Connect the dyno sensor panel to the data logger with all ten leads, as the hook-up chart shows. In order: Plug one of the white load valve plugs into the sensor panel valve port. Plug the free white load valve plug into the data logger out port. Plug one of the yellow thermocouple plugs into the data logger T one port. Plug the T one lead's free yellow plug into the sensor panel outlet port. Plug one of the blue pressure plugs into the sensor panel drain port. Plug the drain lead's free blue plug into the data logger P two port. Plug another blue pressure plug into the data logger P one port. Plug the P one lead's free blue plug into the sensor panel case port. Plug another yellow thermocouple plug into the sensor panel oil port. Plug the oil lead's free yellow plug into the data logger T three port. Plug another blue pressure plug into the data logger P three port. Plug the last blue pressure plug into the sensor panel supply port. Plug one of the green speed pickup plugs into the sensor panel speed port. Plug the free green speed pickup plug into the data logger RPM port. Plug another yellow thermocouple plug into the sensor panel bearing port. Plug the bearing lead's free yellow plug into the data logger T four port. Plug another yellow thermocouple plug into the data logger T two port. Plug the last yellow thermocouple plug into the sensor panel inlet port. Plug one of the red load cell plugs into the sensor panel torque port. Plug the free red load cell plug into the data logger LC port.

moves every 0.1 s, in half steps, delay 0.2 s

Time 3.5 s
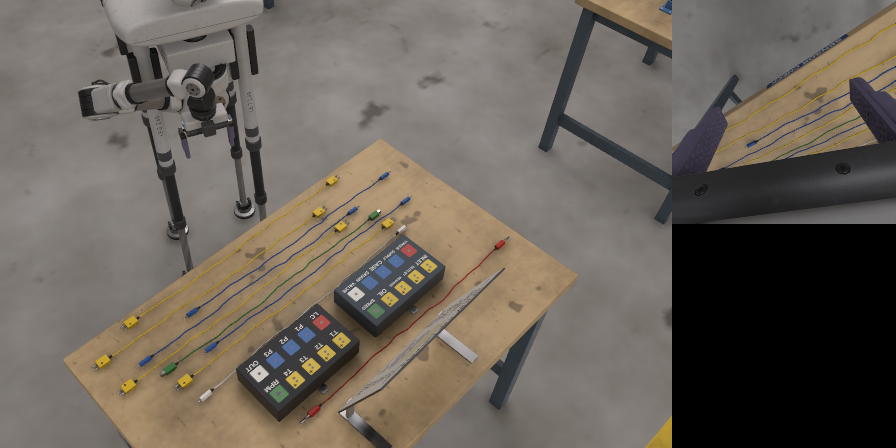C550 R423832598500600500592500539110e347814625

hold
R500496500
R500484500e500484500
R500468500e500466500
R500452500e500452500
R500444500e503448500
R500444500e503450500
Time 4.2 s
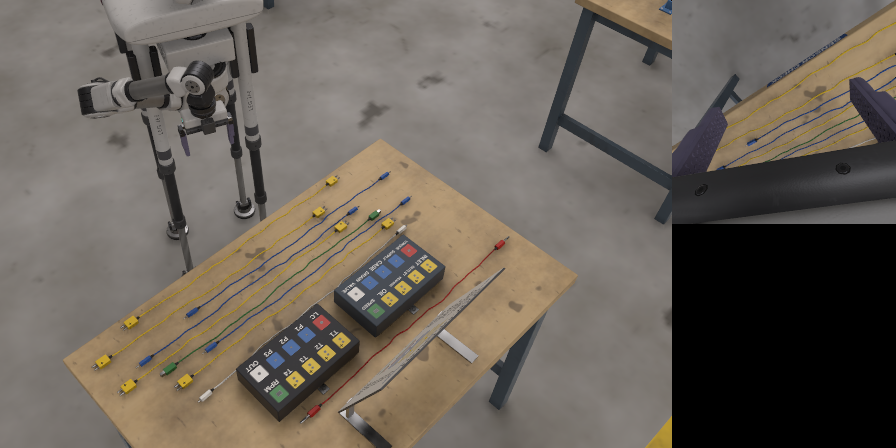C550 R423829598499600500592500539110e347811625

R500452500e501454499
R500454500e500456500
R500458500e500456500
R500458500e500456500
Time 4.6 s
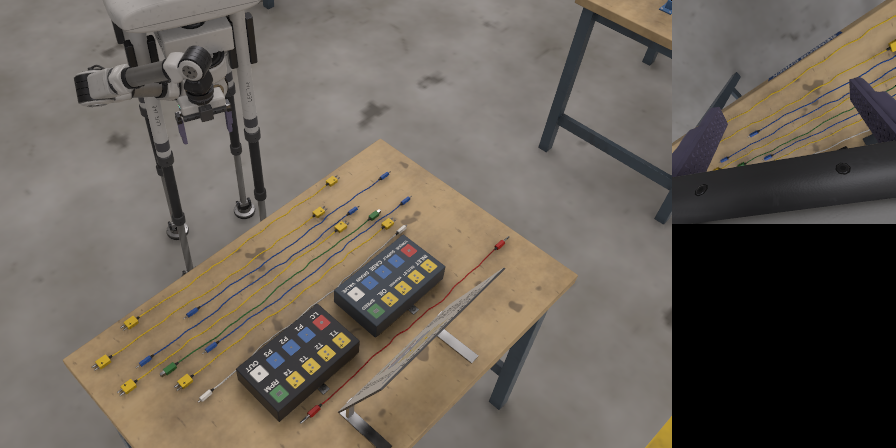C550 R423818598499600500592500539110e348801625

R500456500e500456500
R500458500e500458500
R500464500e497462500
R500480500e496472499
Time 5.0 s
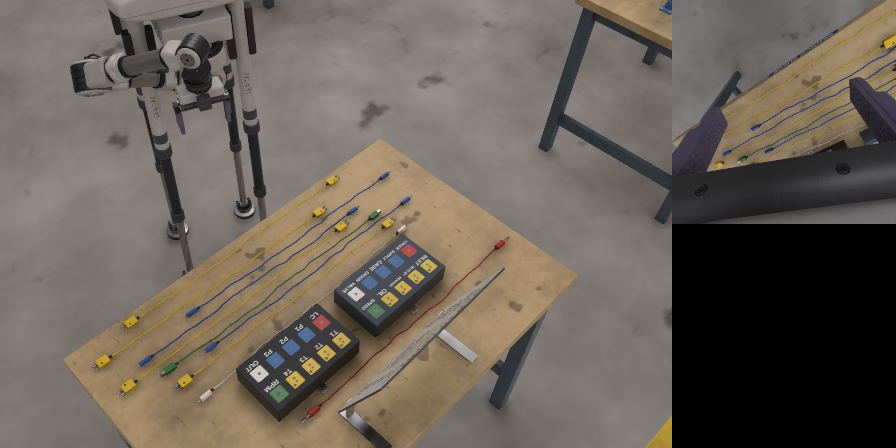C550 R423809598499600500592500539110e348792625

R500492500
hold
hold
hold
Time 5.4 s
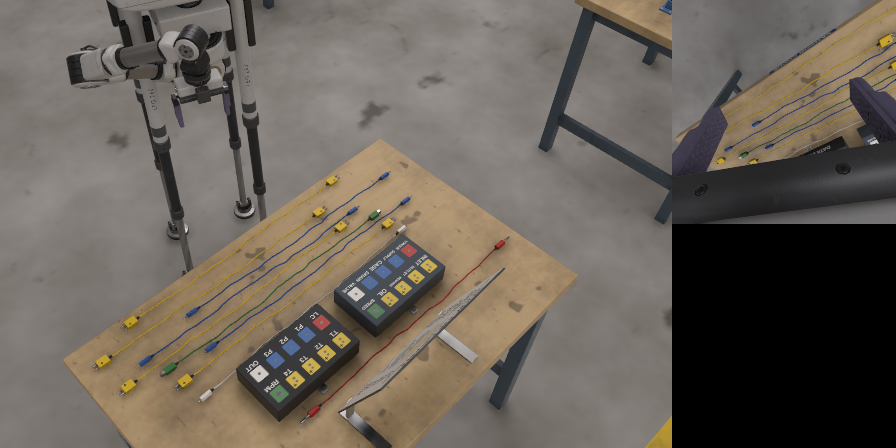C550 R423804598500600500592500539110e347786625

hold
E498501
E481508
E454520
E426532
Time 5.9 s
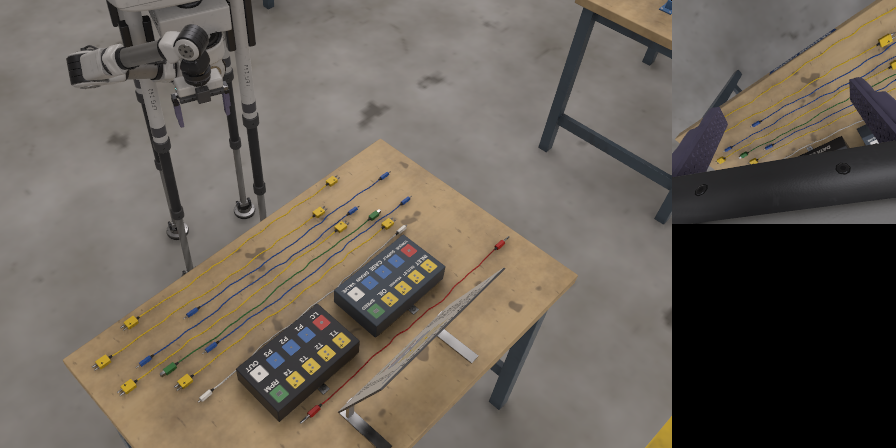C550 R423804598500600500592500539110e347786625

E415538
E427532
hold
hold
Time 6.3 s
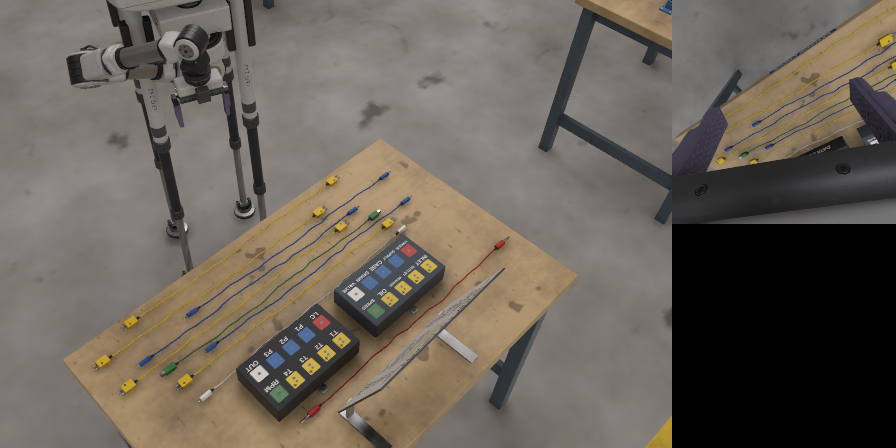C550 R423804598500600500592500539110e347786625

hold
hold
hold
hold
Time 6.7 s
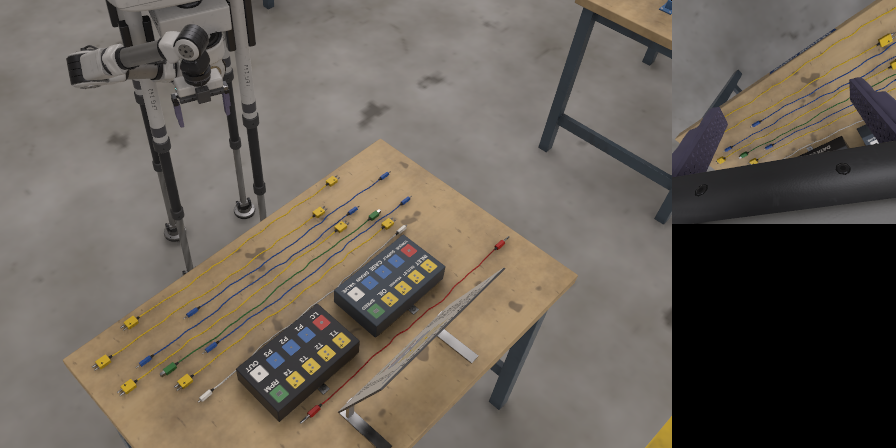C550 R423804598499600500592500539110e347786625

hold
B501499501
B504495505
B508488511
B514481517
B519475523
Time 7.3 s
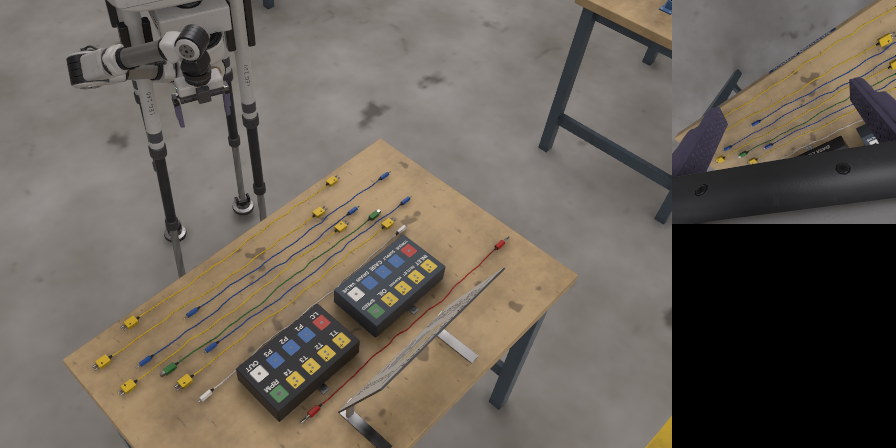C550 R423804598499600500592501539110e347786624

B523470529
B526465534
B529461537
B532459539
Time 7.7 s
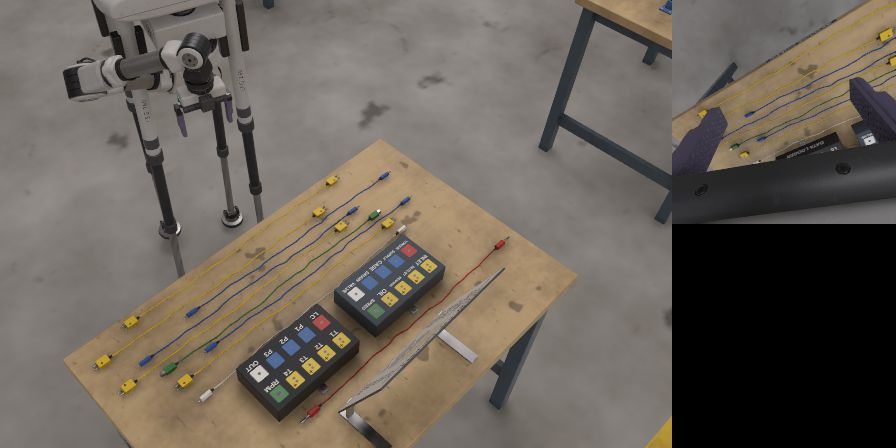C550 R426804589499600500589501546110e348786612

B533457540
B534457541
B533457541
B532459540
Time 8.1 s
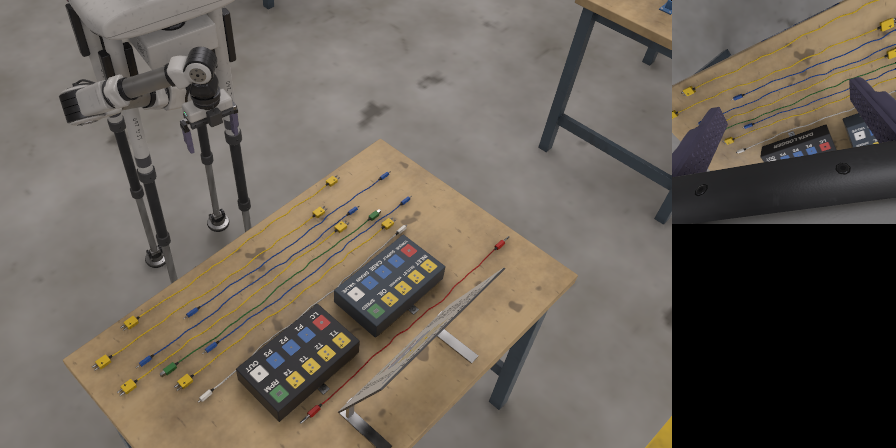C550 R431804577499600500584500554110e351786591

B530461537
B527465534
B523470529
B518475524
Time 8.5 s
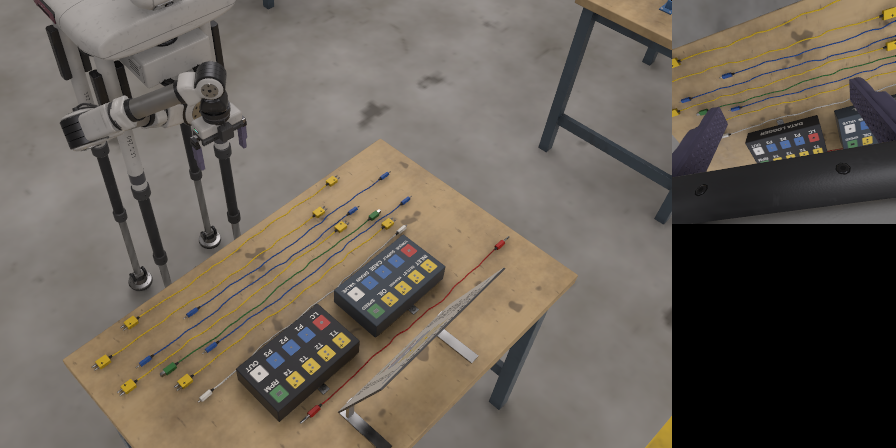C550 R439804563499600500577500564110e358786569

B514481518
B509488512
B504494505
hold
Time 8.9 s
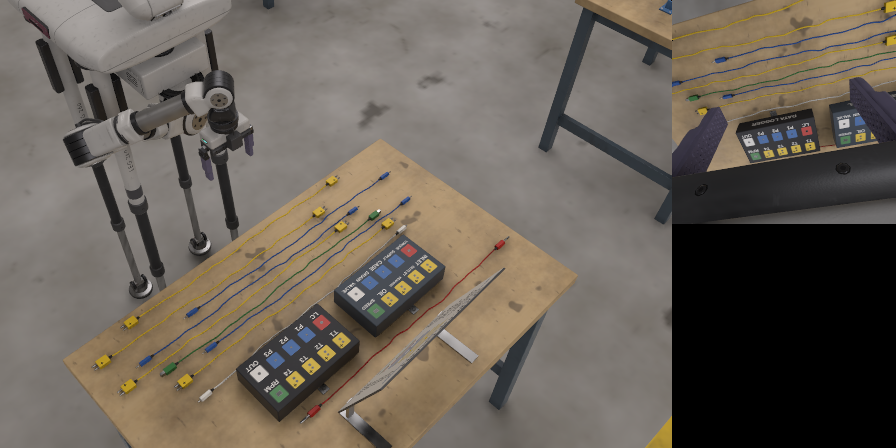C550 R443804556499600500573500569110e363786556

hold
hold
hold
R504480501500500500460e502476513
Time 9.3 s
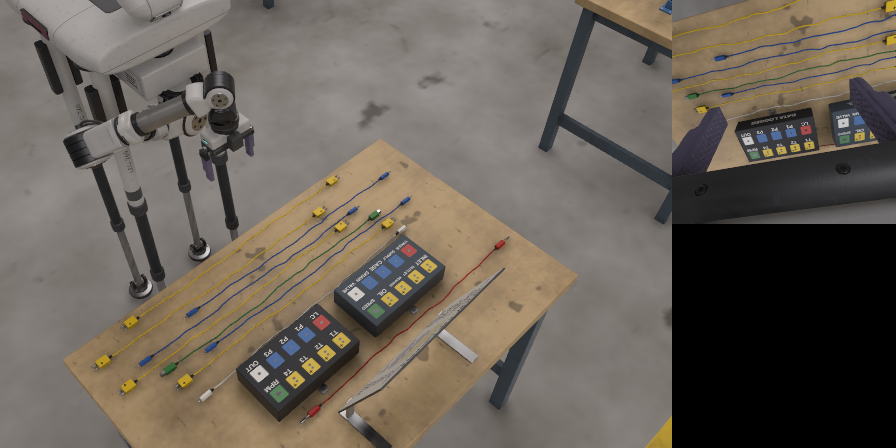C550 R444804556500600500573500569110e363786554

R511460505500500500460e513460515
R538450515500500500460e538450509
R570462523501504499500e566462489
R600486532501516493500e579466484
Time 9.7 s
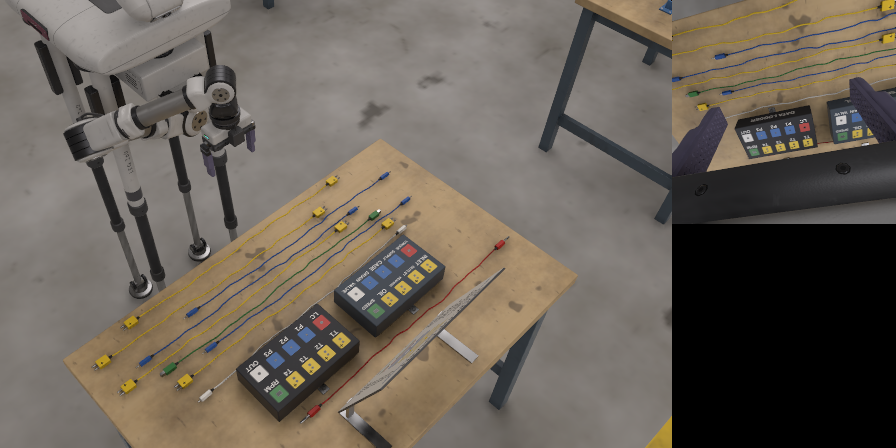C550 R445801556500600500573500569110e364782556

R617510537501530487460e575474486
R620530540504540482460e572496477
R614542537507548479470e571522466
R608552535511552477500e566540460
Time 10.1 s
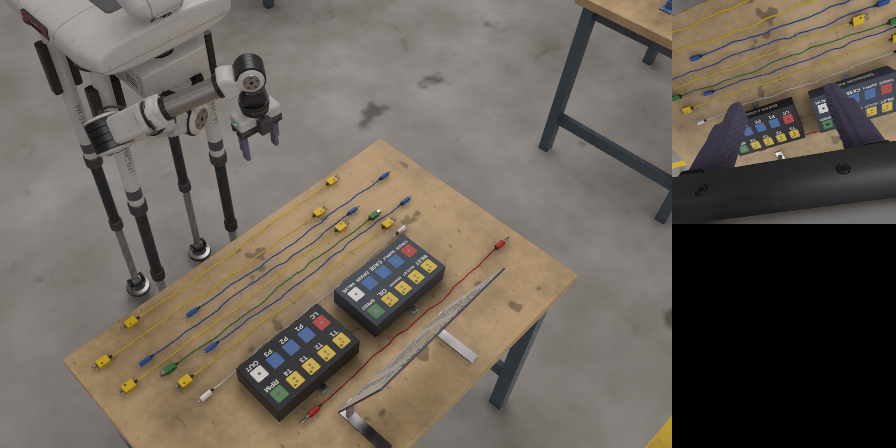C550 R465797563505600500581496558063e378775554

R603556532512554476500e560550461
R597560529514556474500e554558461
R590562528516558474500e546558467
R585566527521558476500e533546477
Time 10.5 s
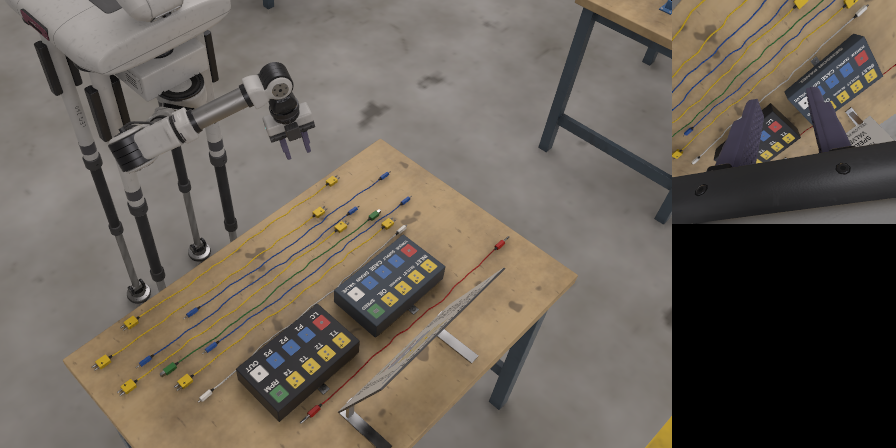C550 R484806569518598502594482530040e392780547

R581566525524558475500
R577568524525558474500
R573570523528556474500
R570574520532554475500
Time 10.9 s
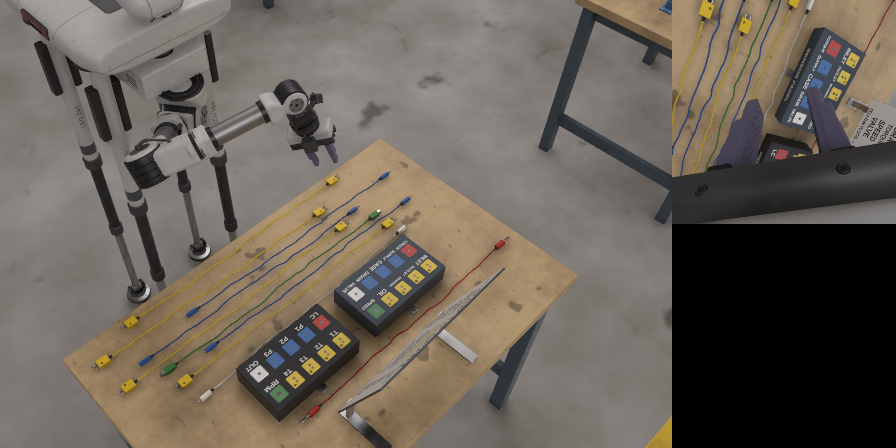C550 R502819574535594504593466489040e400789542

R568576518533554477500
R565580518535552475500
R561582520536550477500e524554484
R558584517539548477500e525566483
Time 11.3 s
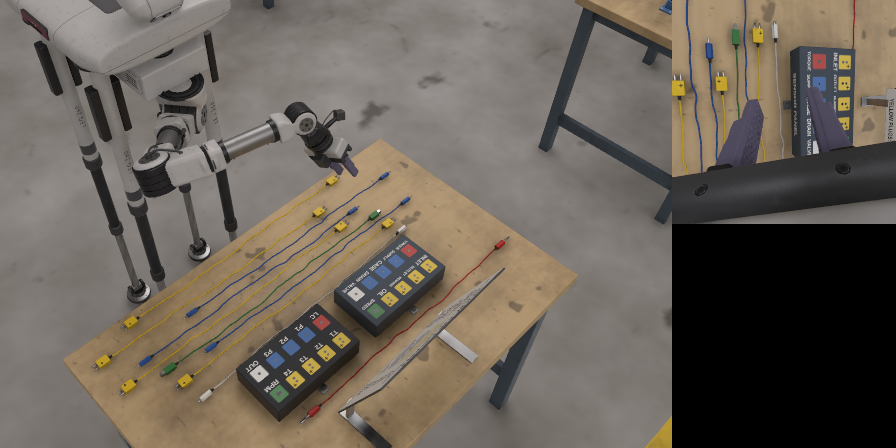C550 R518835579553585505572459444040e403794540

R558588517542546476500e529582484
R555594514542544477500
R553598514542540479500
R553602514542536479500
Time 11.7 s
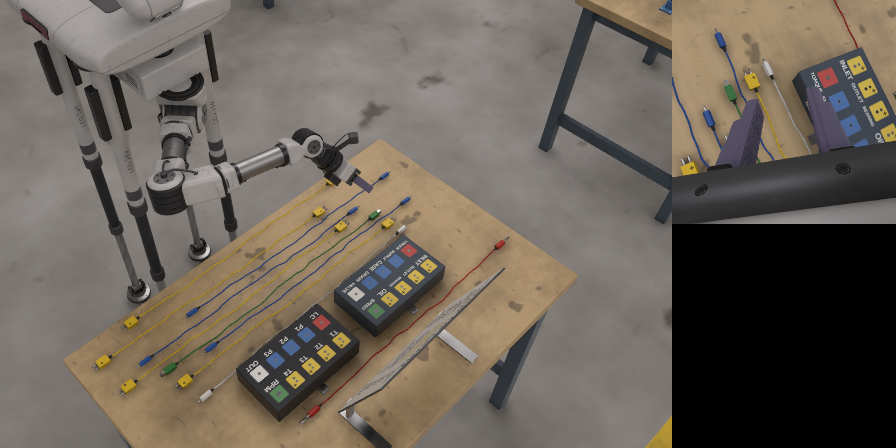C550 R528850582566575507546466418040e409806537

R551608513541534481500
R546612513535528484500
R543608510528522488500
R537598508518512493500
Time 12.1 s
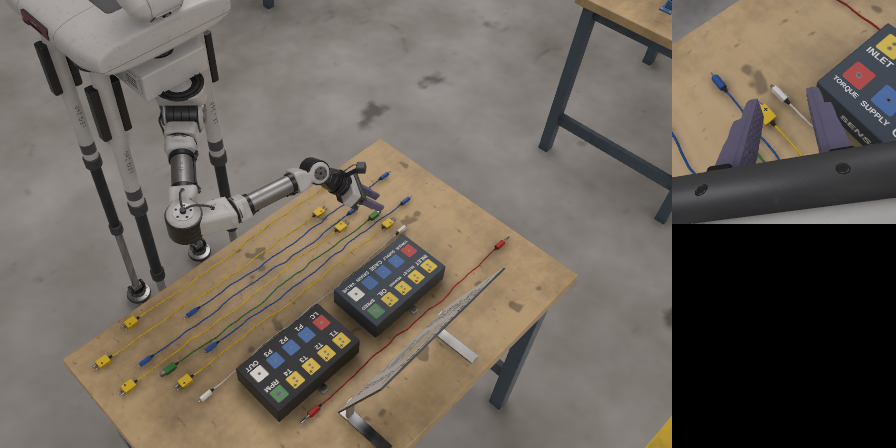C550 R540873585578562508517491402040e414832536

R530584506e515570525
R523560502e512540517
R514540503e509524511
R507520501e507512507
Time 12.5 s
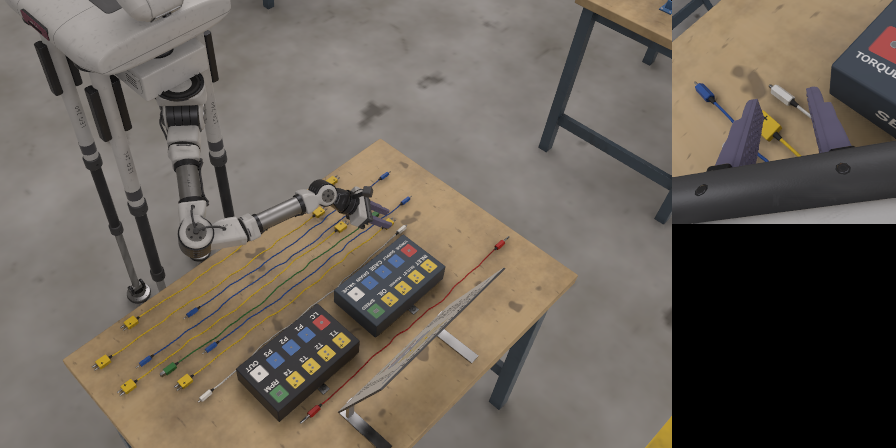C550 R547891587581558509510500401040e418855542

Re503506503
hold
hold
R487504499
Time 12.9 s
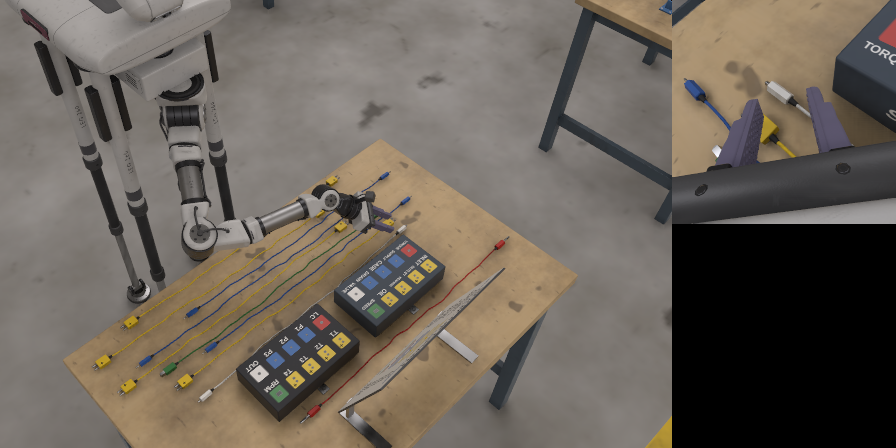C550 R549895587581558509510500401040e419858544

R474512498499498499500
R460522495499496499500
R460530495500494500500e456502497
R482536499e480506500
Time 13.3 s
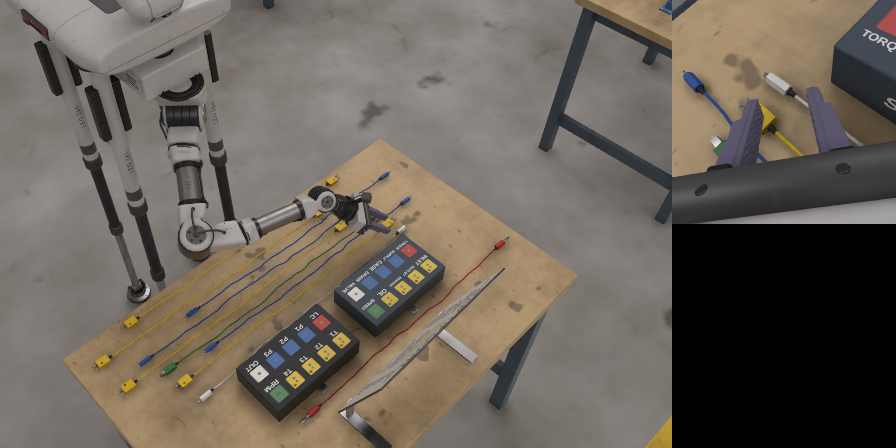C550 R545897587581557509511500401040e416859544

R511534503500498500500e510512507
R538524506e537514511
R551510507e550504509
R550502509
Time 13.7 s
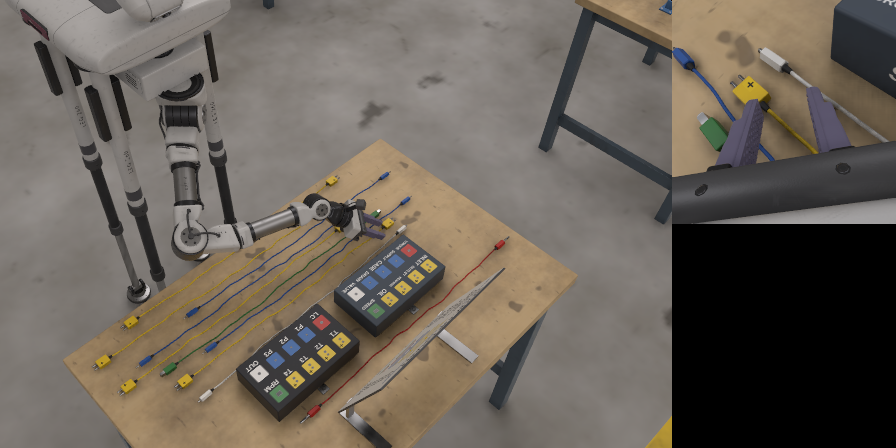C550 R543903587581557511513500401040e412861544

R541502506
R531504502
R524506501
R518508501
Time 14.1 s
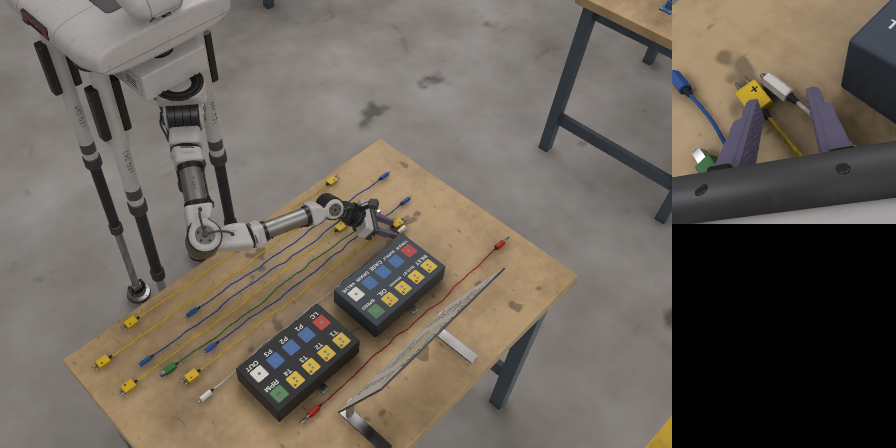C550 R551903588581557511514500401040e421861546

R514508503
R513510501
R513510501
R513510501
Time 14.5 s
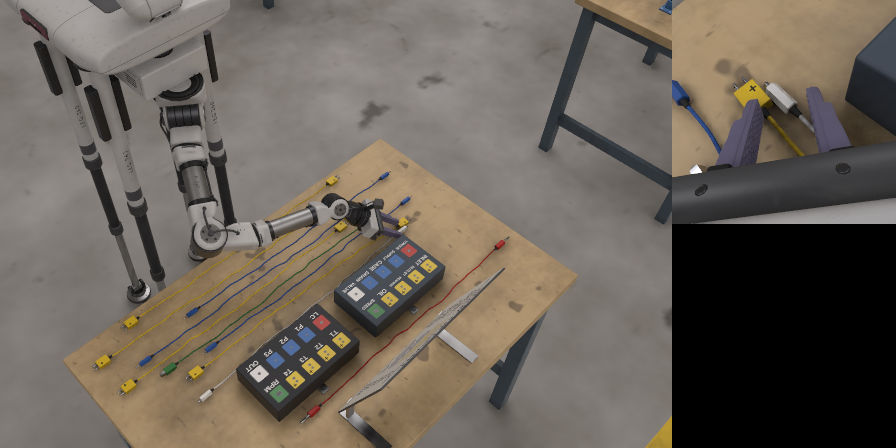C550 R555904589581557511514500401040e425861546

R510510501
hold
hold
R503504500500500500460
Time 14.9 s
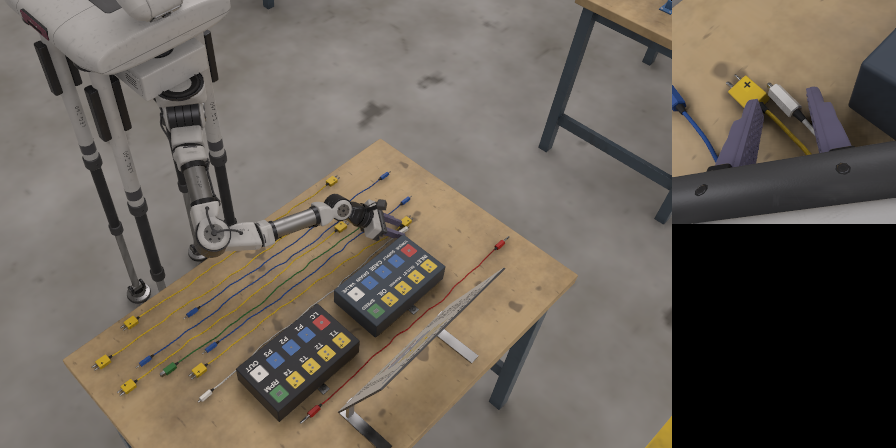C550 R557905589581557511514500401040e427862547

hold
hold
hold
hold
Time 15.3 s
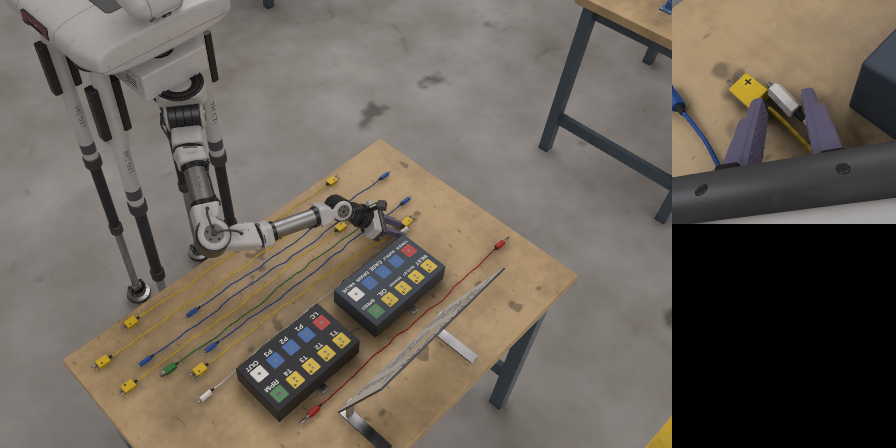C550 R558905589581557512514500401025e427862547

hold
hold
hold
hold
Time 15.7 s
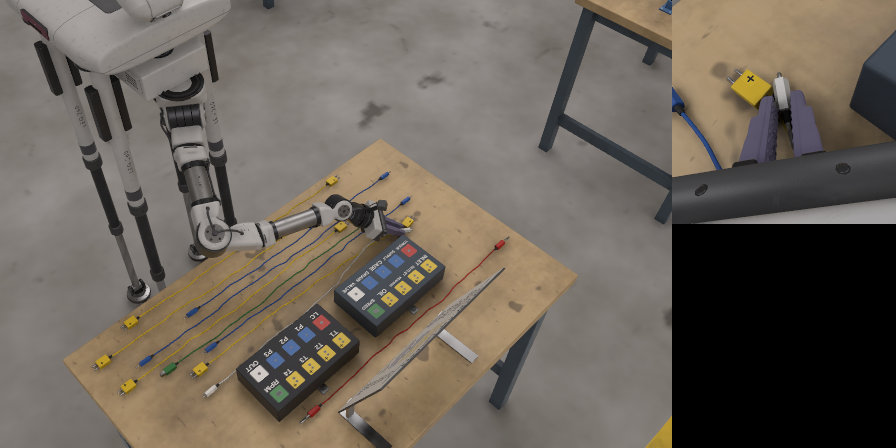C550 R558905589581557511514500401014e427862548

R500496500500500500510
R501492499500500500507
R506490500
R511494503
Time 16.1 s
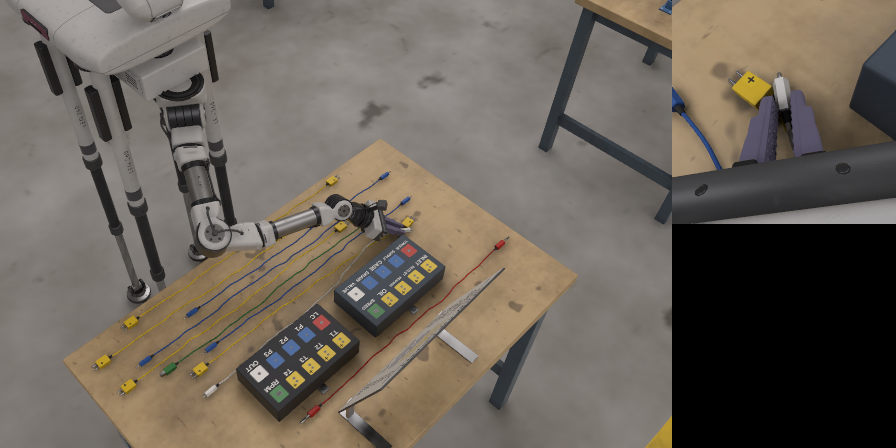C550 R558905589581557511514500401014e427862547

R514500503
R514504503
R508508500
R503510500
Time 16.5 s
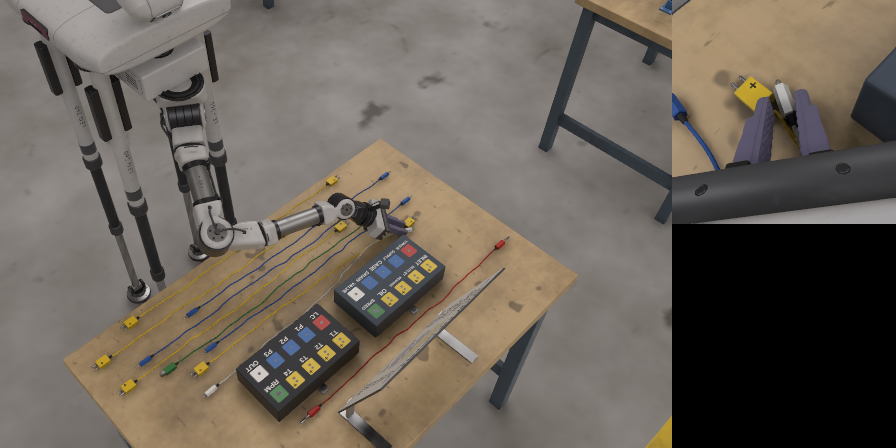C550 R559904589581557511514500401021e429861548

hold
hold
hold
R500504500500502500479
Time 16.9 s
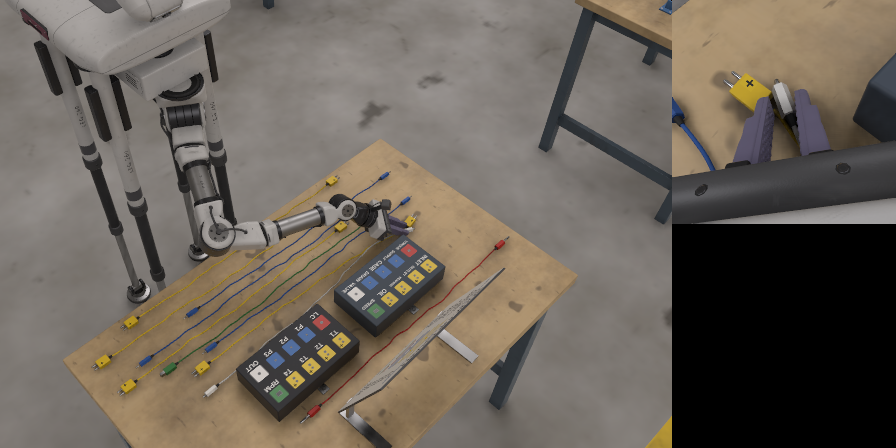C550 R560905589582557511514500401021e429862548

hold
hold
hold
hold
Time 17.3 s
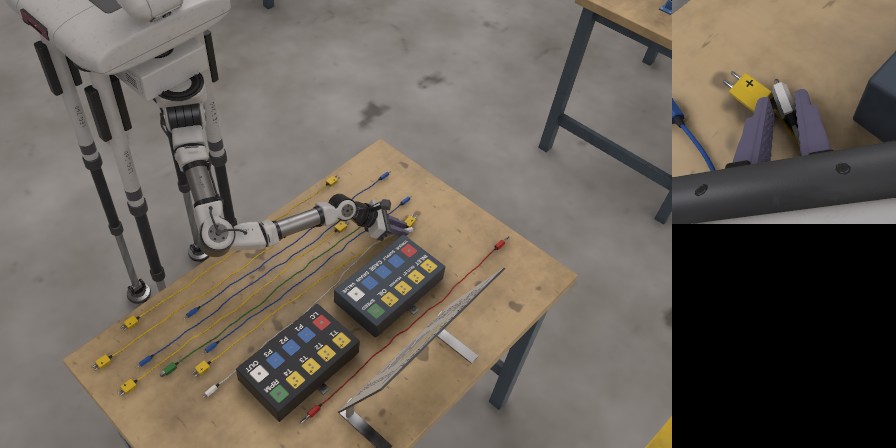C550 R560905589582556511513500401021e429863549

hold
hold
hold
hold
hold
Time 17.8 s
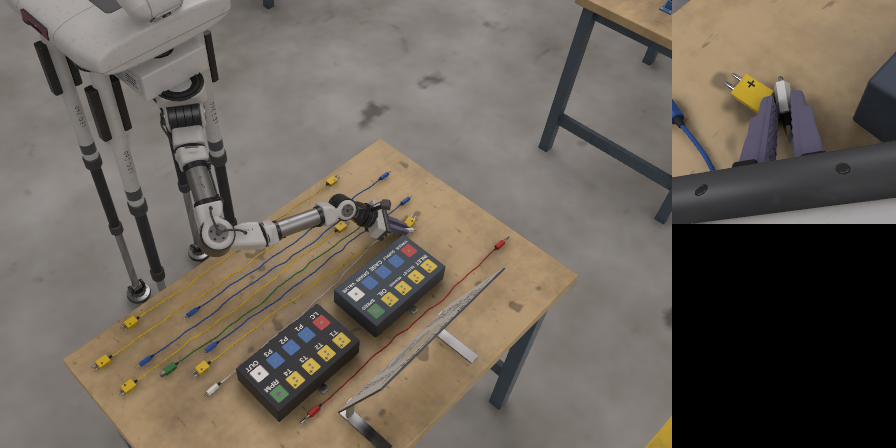C550 R561905589582556511513500401013e429863549

hold
R500504500
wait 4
R491484497e496484490
R481460493e487472482
R470436482494500506500e484444471
R463426472488498513500e489416465
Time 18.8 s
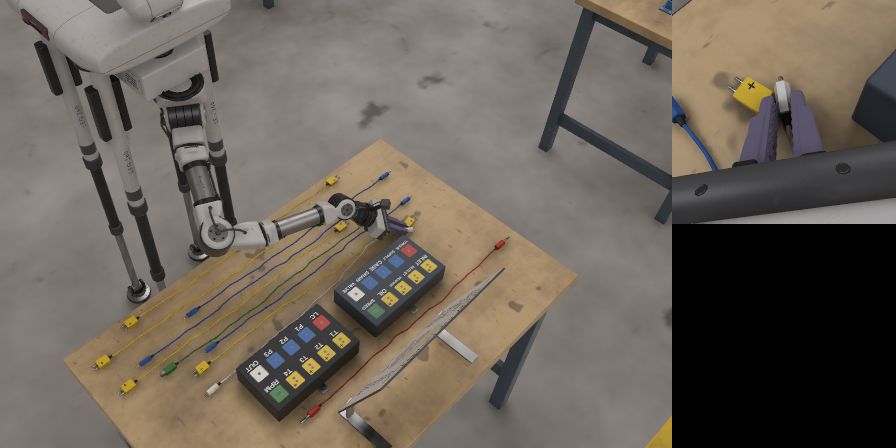C550 R560903589582557511513500401013e429862548

R459424456475496526500e505368460
R456428441467494540500
R456436433461492549500
R455446429463490553500
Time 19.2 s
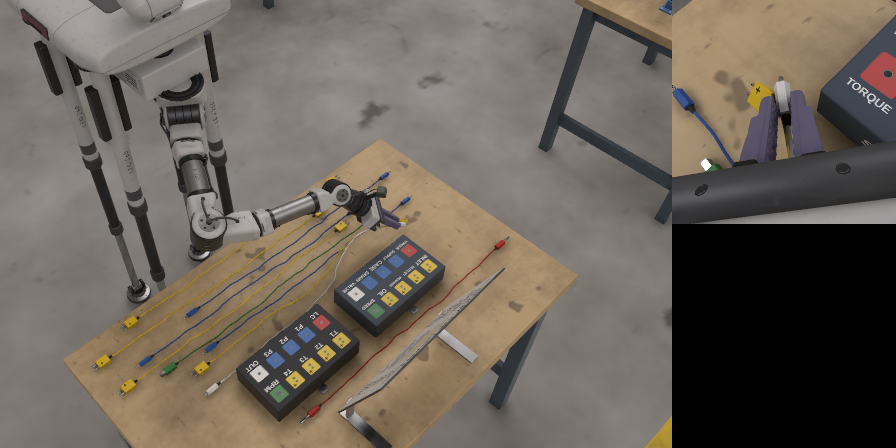C550 R552889582574567504515490402013e427846541

R457456426463488556500
R457462423466486559500
R459466422469484561500
R457470420472484561500
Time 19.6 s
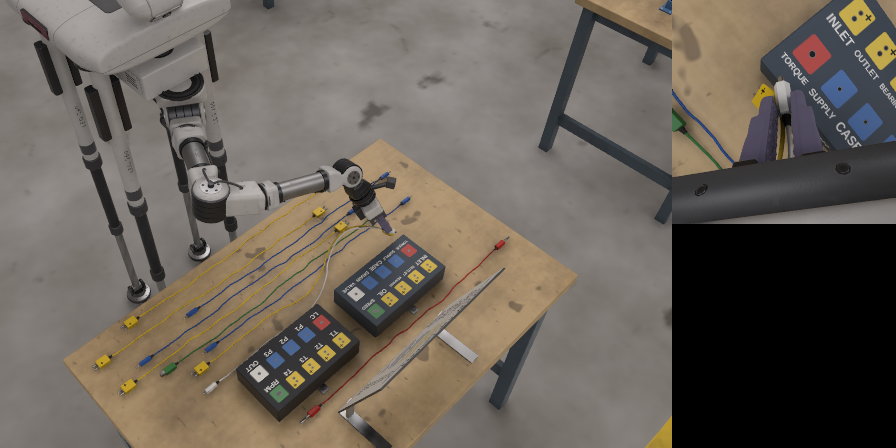C550 R543879567546588488528473408013e432816540

R459472419474484561500
R456476416479482563500
R454478412481482563500
R453484408484484563500
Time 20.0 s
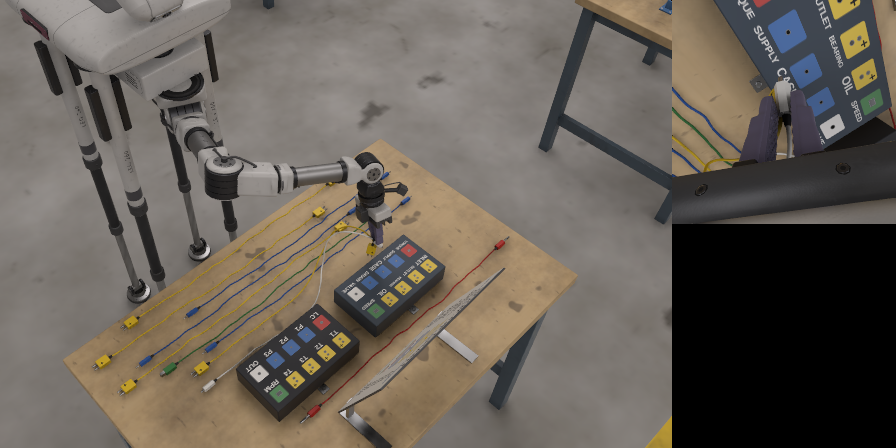C550 R535873551509596474550473417013e441803546

R456494405487486560500
R458508407491488553500
R467532424494492538500
R476550447495496523500
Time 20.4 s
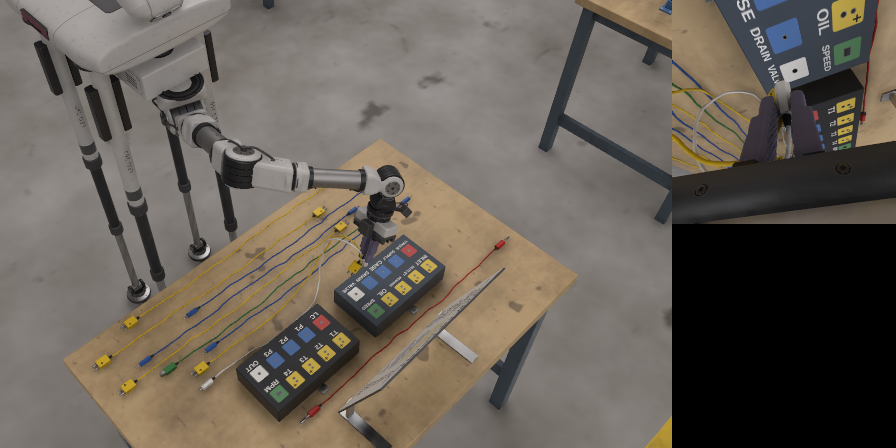C550 R526870533473590465566491425013e451800552

R488552472497498511500
R495540487
R500522497500498500500
hold
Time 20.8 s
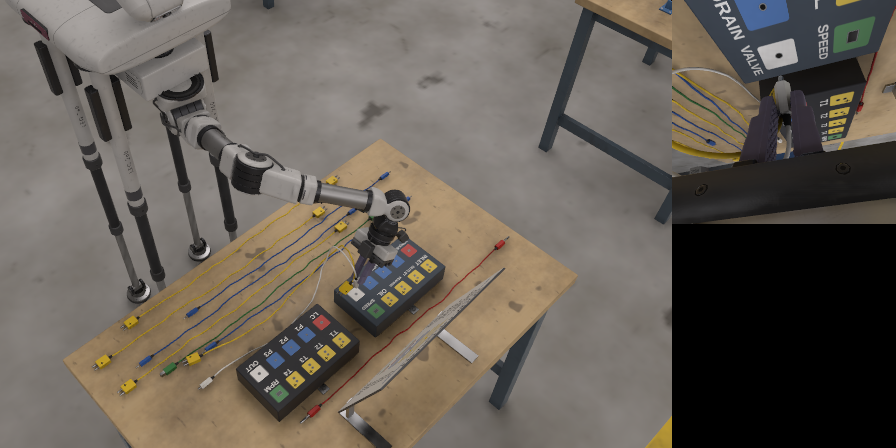C550 R521878524461584462569499427013e457807554

hold
hold
hold
hold
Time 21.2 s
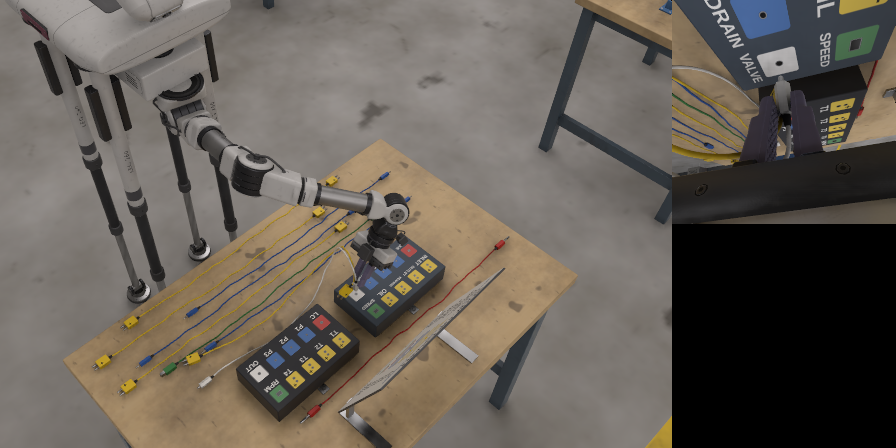C550 R521880523461584462569499428013e457808554

R501504501499500501500
R504510501497500503500
R504516501499500504500
R500518500
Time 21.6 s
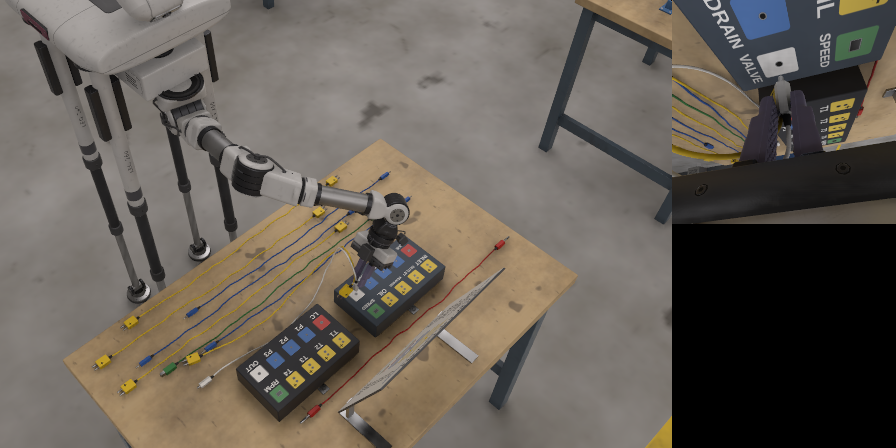C550 R522881524461584461569499428013e457808554

R499520499
R500520500
R500522500
R500526500
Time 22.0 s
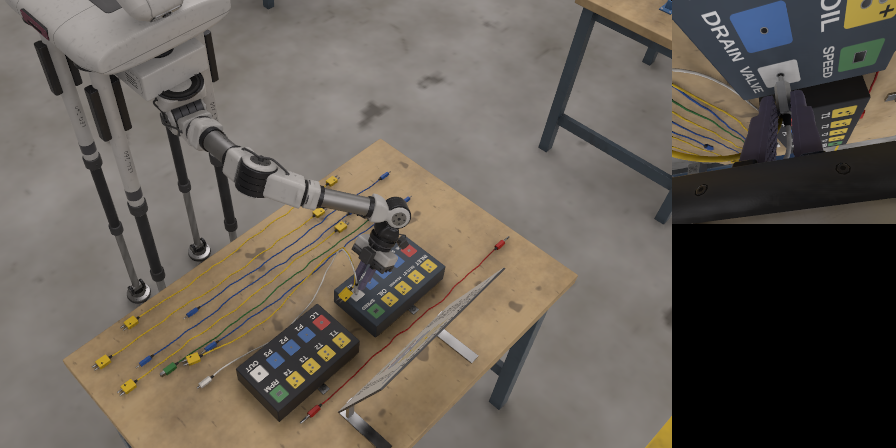C550 R522884524460583461569500428013e459811555

R500530500
R500534500
R500532500
hold
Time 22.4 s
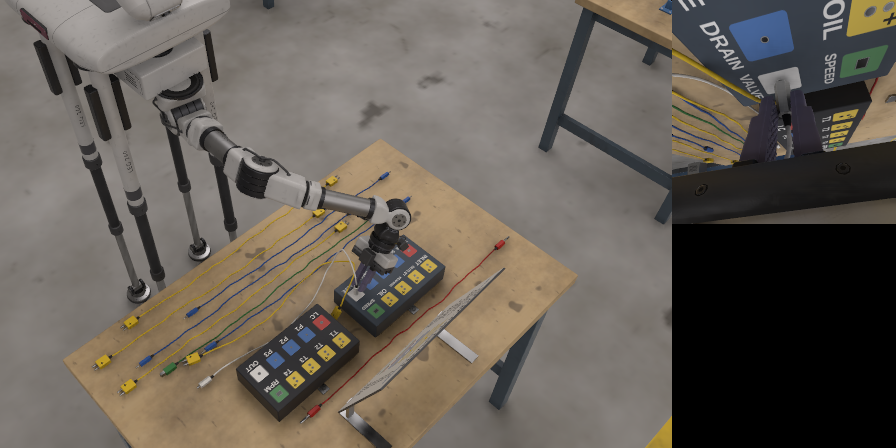C550 R522886524459582460569499428014e460812555

R500516500
R500506500
R500500500
R500496500
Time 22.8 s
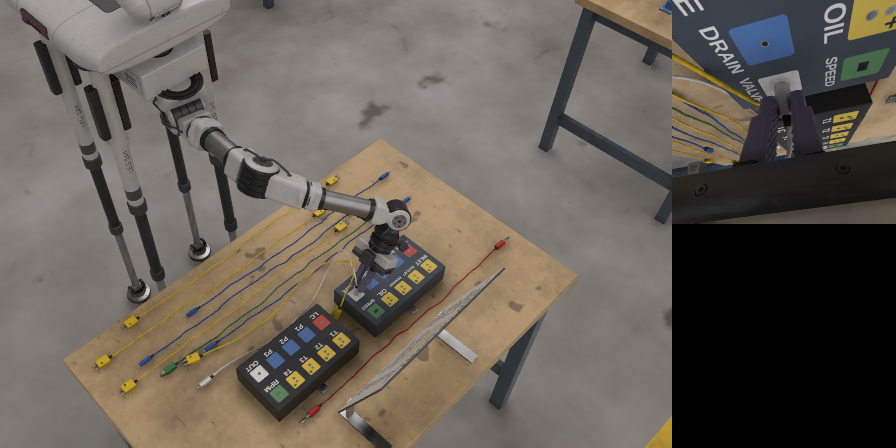C550 R522887524459582460569499428013e460813555

hold
hold
R500496500500500500519
hold
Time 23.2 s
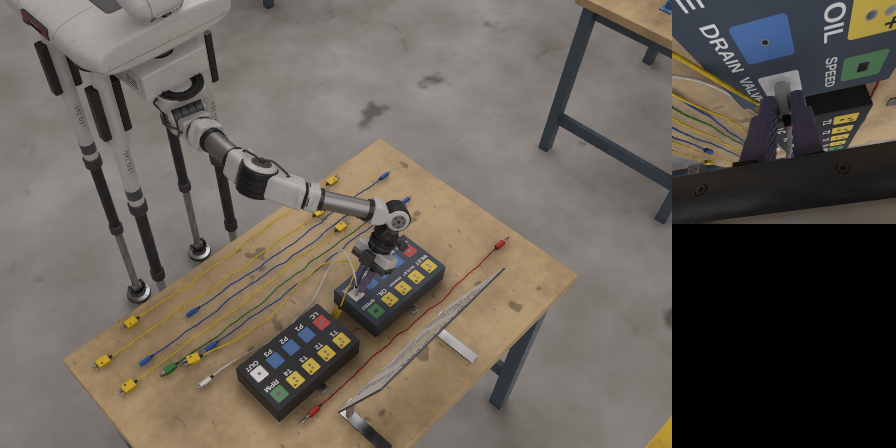C550 R522887523460583461569500428013e459812555

hold
hold
hold
hold
R499500501
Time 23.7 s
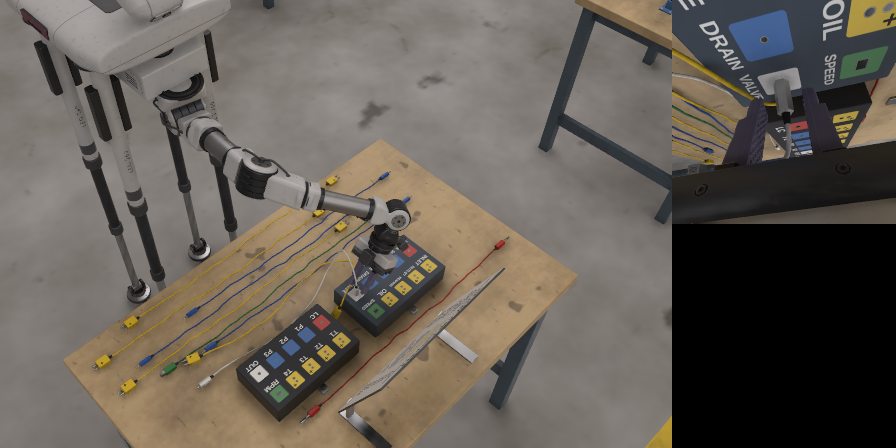C550 R522886523460583461569500428032e459812555

hold
R501494501
R504490504
R507480507
R509472508
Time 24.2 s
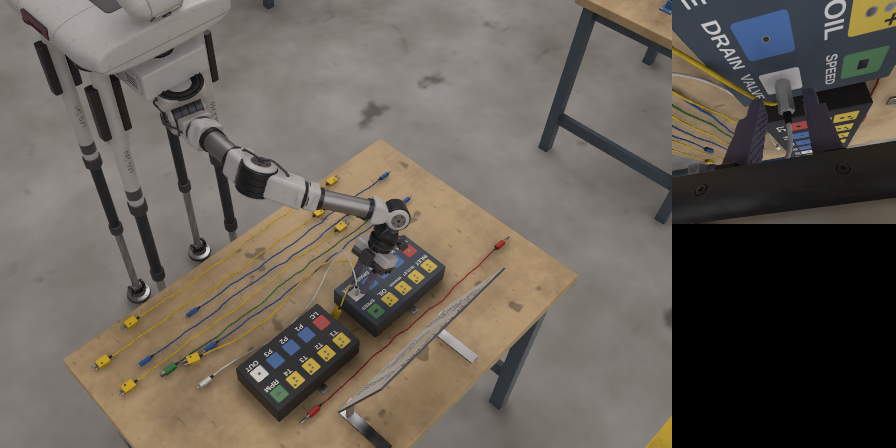C550 R522886524460583461569500428032e459812555

R512462511
R516454515
R517448517
R517444517
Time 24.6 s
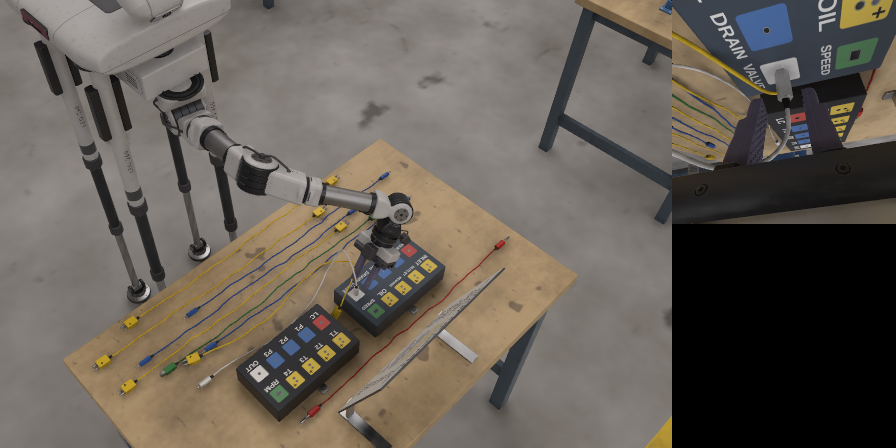C550 R523881525460583461569500428032e460809556

R516450515
R513460512
R509472508
R506482506
